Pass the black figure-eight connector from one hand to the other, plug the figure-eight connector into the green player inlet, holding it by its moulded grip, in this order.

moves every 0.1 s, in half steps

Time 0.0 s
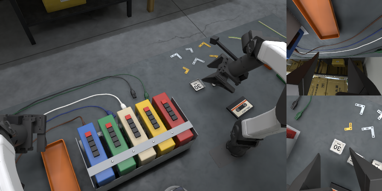C557 R569667384453586519543504590075 L425667307498586551400499497075

hold
R497498500500496497500 L503492506499496499500
R493496502503488494500 L506482514498490496500
R483494503504478490500 L517464535500480492500
R470494505507466487500 L529444563501468487487
R459492506507456484500 L541428585504458481500
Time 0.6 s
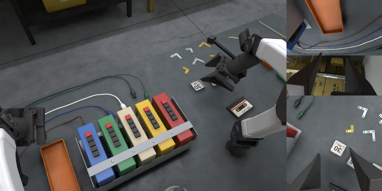C557 R566666385453587516535502594075 L428662312498585552400502493062

R455494504508450483500 L551424594503448476489
R453496500509446481500 L557424594503440470500
R453498497509444481500 L563426594500436467489
R453500495511442480500 L567428593500434467500
R453502492509442481500 L568430591500436467496
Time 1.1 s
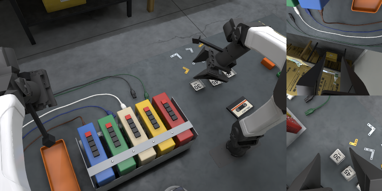C557 R556665386456590507506495600075 L439647333496582557407517469036

R454504490509442481500 L561442576499442472500
R456506489511442483496 L547460555496450475500
R456506486511440483500 L529480530494460480500
R454506485511440483494
R453506483511440483500
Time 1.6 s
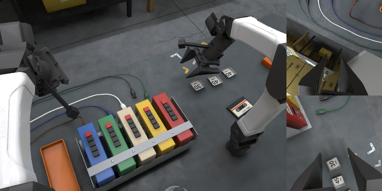C557 R546665384462592500473489596067 L446639342494581558418529451036

R453510483511440483497
R454512482509440484500 L501504499
R455514480509440484496
R457514482509440484500
R455514480509440484497
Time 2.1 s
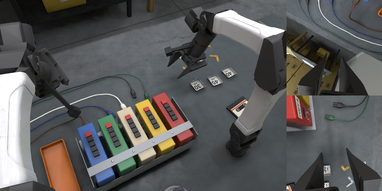C557 R535666381468595494442486581057 L446640342494582557420530448036

R457514479509440484500 L500502503496496502500
R458516480509440484496
R460520479509440484500
R461522477509440484497
R461524477509440484500
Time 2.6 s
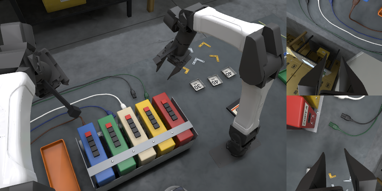C557 R526668379475596491421486559050 L446640342493582557420530448036

R461524477509440484497
R460524479511440485500
R460526482511440485496
R461530480509440484500
R461534483511440483497
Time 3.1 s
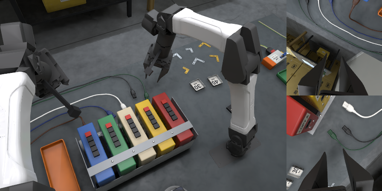C557 R516671375483598490405487530043 L446640342493582557420530448036

R463538484511438483500
R463542484511438483496
R464544486511438483500
R464546486511440483500
R467548486511440480500
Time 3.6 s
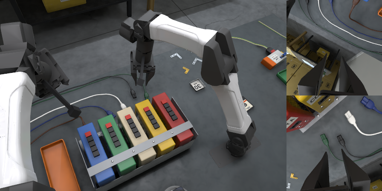C557 R506677372493599493401492493036 L446640342493582557420530448036

R468548484511442480500
R475544485509448481500
R487536488507458484500
R498526493505468486500
hold
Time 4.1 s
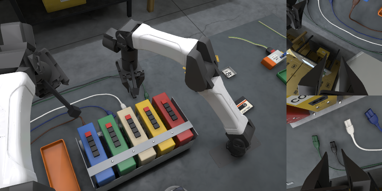C557 R500683369499600496405498470036 L446639342493582557420530448036

R509512503
hold
hold
R508520497496496493500
R511530494487498493497
R514550491480498495497
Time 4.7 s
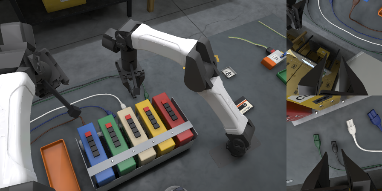C557 R500683369501600496406499467033 L446639342493582557420530448036

R512570490474498495500
R509580487472498495500
R507578493476498497500
R503566497482498499500
R499546499
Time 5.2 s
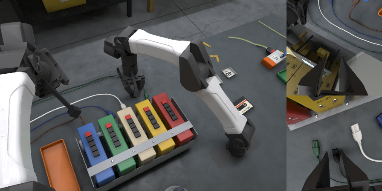C557 R502691368503599487406499467033 L446639342493582557420530448036

R499532499
R499526499490498502500
R500526500492498500500
hold
R501524501494498500495
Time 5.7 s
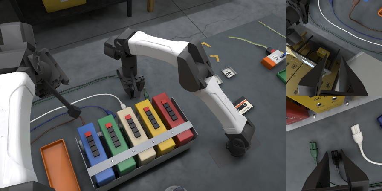C557 R501693368503599484406498466033 L446639342493582557420530448036

R501520496496498499500
R505522488496498493500
R507524484495498490500
R508528483
R509530484495498490500
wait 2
R504510493498500496472
R500496500500500500500
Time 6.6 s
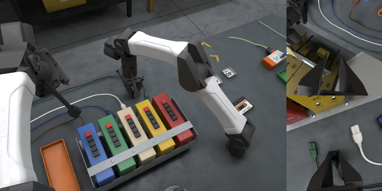C557 R501693367503599484406498466016 L446639342493582557420530448036

R500492503501500501500
hold
hold
R499494501
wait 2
R496472504502496510500 L500498500499498501500
R493450507502494518500 L501492499501500501500
R489422512502488530500 L501490499
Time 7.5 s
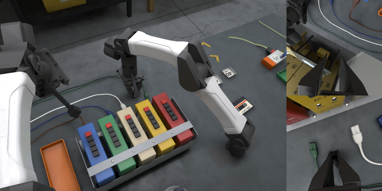C557 R501692368503599484406497466015 L446639342493582557420530448036

R481398512504484542500
R467390515505482554500
R454398517505484562500
R443418518502484565500
R435438514502486565500 L500494500503500500500
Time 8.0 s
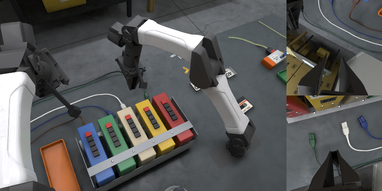C557 R497678370481597486412477459015 L446639342494582557420530448036

R430448514502486565500 L502504513504500496500
R428446512504486566500 L505516530507500490500
R426436515505484571500 L512520555516504482500
R427428517508482573500 L520522579526508475500
R428420518510482575500 L525522597534512469500
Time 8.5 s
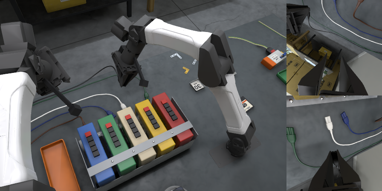C557 R488674371455588483425452455015 L447640345497579561420535451036

R434418518511480573500 L528514605540516466500
R438416513512480572500 L526500607546520466500
R444414510512478572500 L528488605550522467500
R452410507514476570500 L530482599551526469500
R459408503514474570500 L531480589550528470500
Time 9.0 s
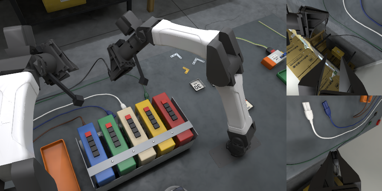C557 R479667372430569481448433448015 L451641360515563576423556468036

R465406500517474570500 L534480578550530470500
R472404495518472569500 L533478567549534471500
R478404491519472567500 L533478553549536474500
R487404488522470567500 L531476543547538476500
R497406483523468566500 L531478531546540480500
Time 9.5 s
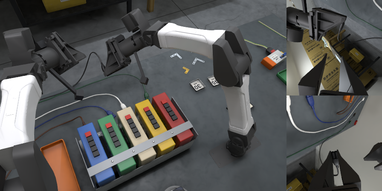C557 R475658371415546474477424440015 L457638370536539585429570498036

R505408480525468564500 L532478519545542481500
R512410478526466563500 L533482509545544484500
R520410475528466561500 L534486496545546487500
R526414472530464561500 L533492485542548490500
R534416469532464560500 L532496475541550494500
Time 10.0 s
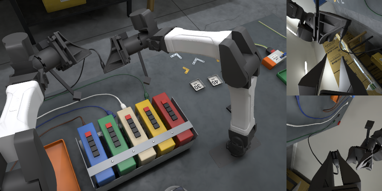C557 R476650367410525463508427432015 L462635372557516581438572530036

R538422465533462558500 L531502464538550497500
R543428463534462557500 L531508455538552500500
R547434462536462555500 L531518447537554504500
R551442463534464551500 L531526441534554507500
R550448467533470544500 L539532441531554510500
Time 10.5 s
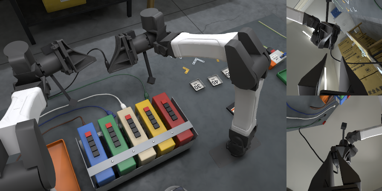C557 R482643361414508449537442428015 L468635366576500565450563559036

R542454473528474537500 L546532445530554512500
R532460481 L551518463526548510500
L552504483522538509500
L545498493514528508500
hold
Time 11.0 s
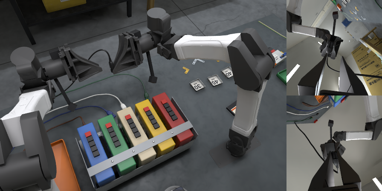C557 R485640359419502442550453428015 L475637361589497546462551577036

hold
hold
R508486500506498505500 L509500511506504500500
R503490500503500503500 L513496518507500498497
R501490501501500501500 L531490523510502498500
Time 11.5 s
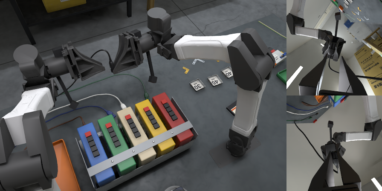C557 R485640358419502441551454428015 L477636361590496543464549580033

L545482525513504498500
R501490501 L549482529
L542486531508500500500
L529494530
L516500526
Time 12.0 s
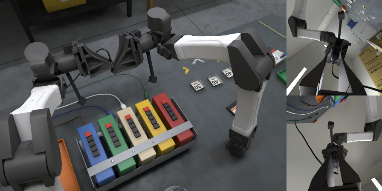C557 R485640358419502442551453428015 L484633363592494540467545583033

L509506522
hold
hold
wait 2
L497504509500494497500
L490502502500492494500
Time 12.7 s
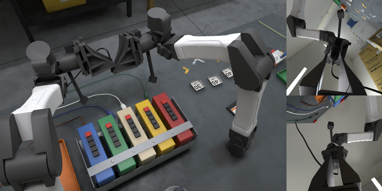C557 R485640358419502442551453428015 L484633364591494541466544583033

L487502499500490494500
L487502496500490494500
hold
L492498500501492496500
L490494502
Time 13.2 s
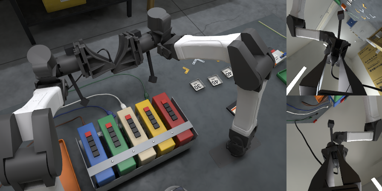C557 R485640358419502442551453428015 L484634363590493542465545582033

hold
hold
L494494500501496499467
L499492499501500501500
hold
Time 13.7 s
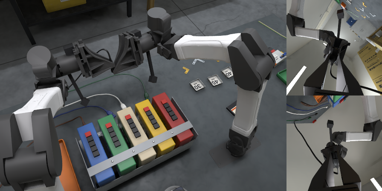C557 R485640358419502441552454428015 L484634363590492543465545582023

hold
hold
hold
hold
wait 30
L500492494503502503510
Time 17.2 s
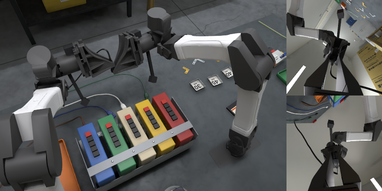C557 R485640358419502441552454428015 L484634363590492543465546582027

L500492494503502503504
L498490493
L494484489504500501500
L492478485504498501500
L491476483
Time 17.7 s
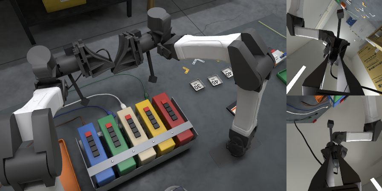C557 R485640358419502441552454428015 L484634363590492543464545582027

L492476482
L492478482506498503500
L494482483504498501500
hold
hold
